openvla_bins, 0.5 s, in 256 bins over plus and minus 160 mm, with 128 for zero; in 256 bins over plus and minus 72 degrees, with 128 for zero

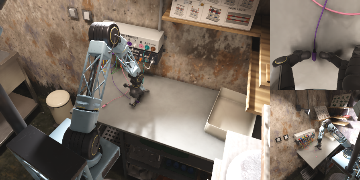R 15 87 1638, 3 67 74, 49 -66 57, 24, tips 0 -24 157, 30 124 157, 0 23 160, -30 125 157. Base. Camera 1239, -2 -70 -72

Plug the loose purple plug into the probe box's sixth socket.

128 128 128 128 128 128 19 128 132 128 128 128 128 128 121 128 128 128 128 128 128 128
